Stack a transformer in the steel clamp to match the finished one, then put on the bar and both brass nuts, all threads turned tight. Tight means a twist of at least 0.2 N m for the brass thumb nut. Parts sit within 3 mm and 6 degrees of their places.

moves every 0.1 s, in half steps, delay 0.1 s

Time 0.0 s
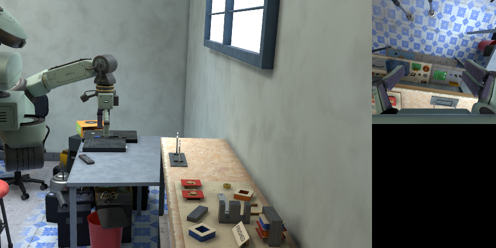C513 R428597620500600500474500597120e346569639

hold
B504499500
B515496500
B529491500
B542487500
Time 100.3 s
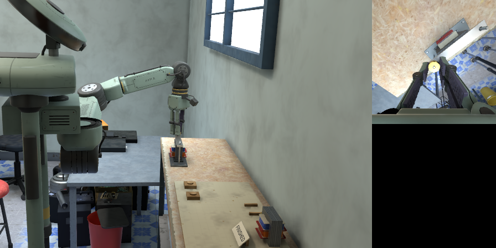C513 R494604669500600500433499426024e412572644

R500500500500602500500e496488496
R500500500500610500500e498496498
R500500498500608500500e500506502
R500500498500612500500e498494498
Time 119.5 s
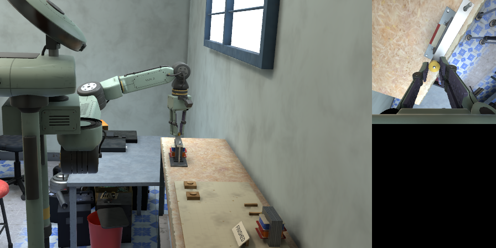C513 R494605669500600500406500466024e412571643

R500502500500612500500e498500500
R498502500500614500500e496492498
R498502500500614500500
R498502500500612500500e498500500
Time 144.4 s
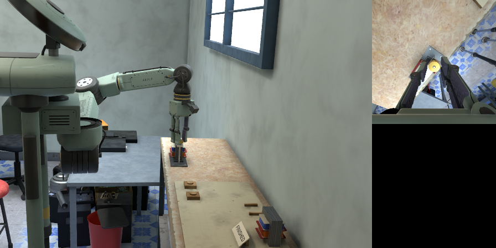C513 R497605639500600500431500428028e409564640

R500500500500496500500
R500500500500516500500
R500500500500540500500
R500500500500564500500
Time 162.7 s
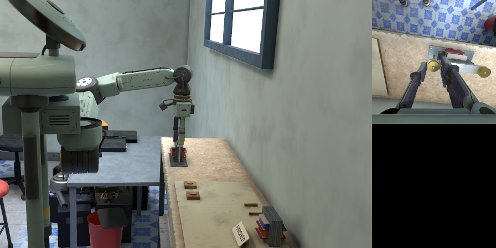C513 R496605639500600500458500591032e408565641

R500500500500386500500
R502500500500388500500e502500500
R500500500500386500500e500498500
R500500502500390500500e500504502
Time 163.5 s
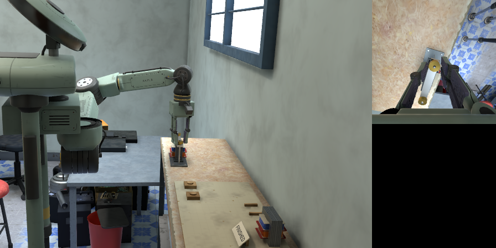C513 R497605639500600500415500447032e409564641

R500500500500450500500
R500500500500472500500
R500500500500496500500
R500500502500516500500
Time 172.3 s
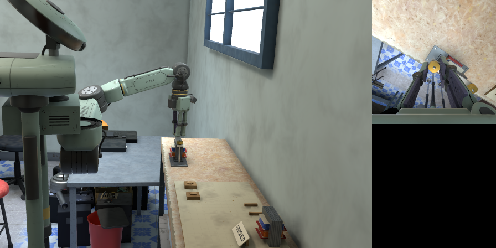C513 R494606669500600500559500419024e412574645

hold
R498500500500492500510
R498500500500482500508
R500500500500460500500e498488496
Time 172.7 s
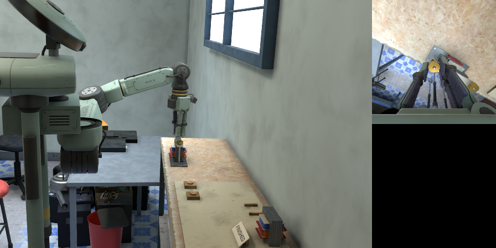C513 R494606669500600500561500421026e412574645

R502500500500438500500
R500500500500416500500e497480494
R500500500500400500500
R500498500500394500500e497476490
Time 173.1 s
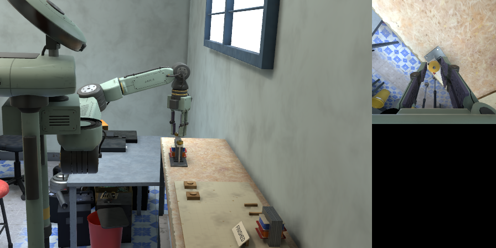C513 R494606669500600500596500472032e411570643

R500500500500392500500
R500500500500408500500e497480492
R500500500500426500481
R500498500500450500500
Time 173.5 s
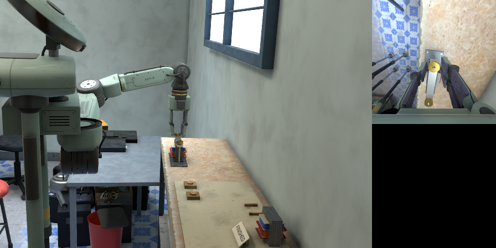C513 R494606669500600500591500541031e411565641

R500500500500476500500
R500500500500498500500e498492496
R502500500500516500500
R500500502500540500500
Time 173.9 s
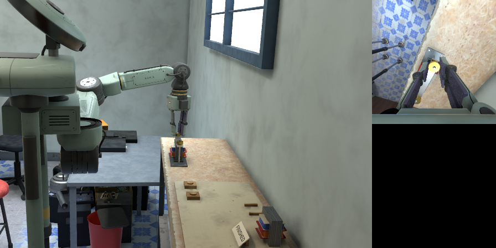C513 R494605669499600500589501546024e411564641

R500500502500566500500
R500500502500592500500e501520508
R500500498500608500500
R500500502500616498500e501522508
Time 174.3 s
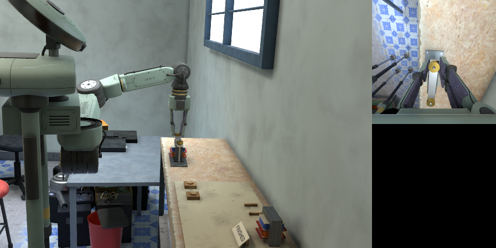C513 R494605669499600500600501495025e411569643

R500502502500614500500
R500502500500598500500e503518506
R500502502500580500500
R500500502500554500500
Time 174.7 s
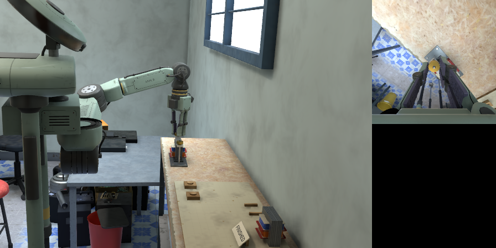C513 R494605669500600500563500422025e412573644

R500500500500530500500
R500500500500514500500
hold
hold
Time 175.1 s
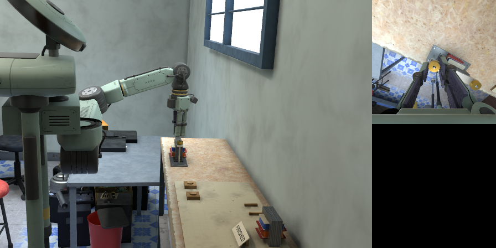C513 R494605669500600500552500415024e413574645

R500500502500502500520
hold
hold
hold
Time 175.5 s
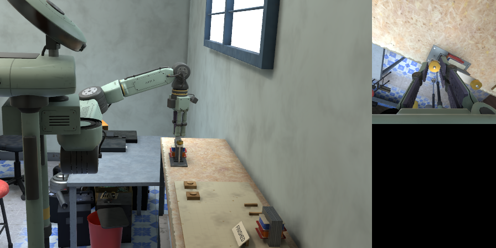C513 R494605670500600500551500414037e413574645

hold
hold
R500498500
R500486498
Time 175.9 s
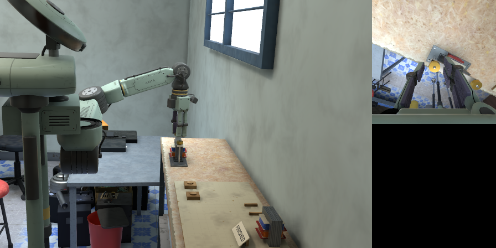C513 R494605670500600500551500414044e413574645

R498468498500498500536e504480494
R494442499500490500500e505464488
R488420499500482500500e504454482
R468418497500478500500e490456481
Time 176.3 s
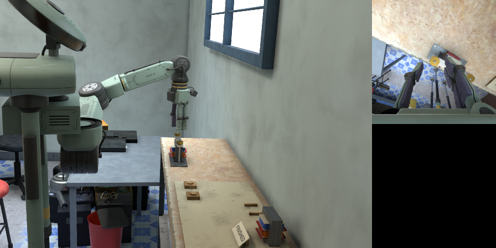C513 R492591669500600500559500419061e414567642

R446430495500476500500e469470483
R446454495500480500500
R472482498500490500500
R494498499
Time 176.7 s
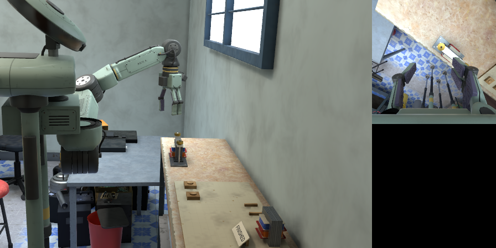C513 R483583669500600500568500427080e408563640

hold
hold
hold
hold
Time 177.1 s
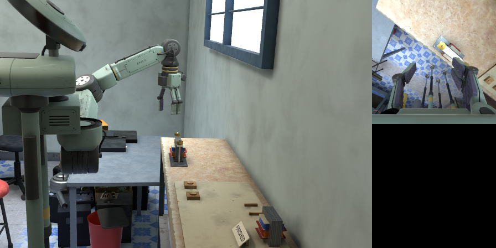C513 R483583669500600500568500427080e408563640

hold
hold
hold
hold
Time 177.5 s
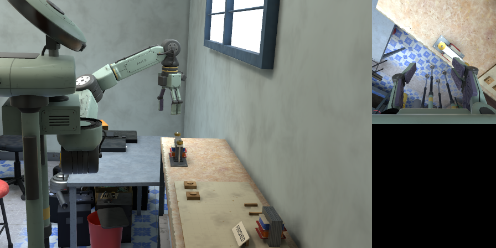C513 R483583669500600500568500427080e408563640

hold
hold
hold
hold
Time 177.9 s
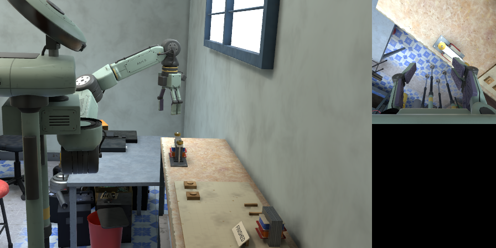C513 R483583669500600500568500427080e408563640

done
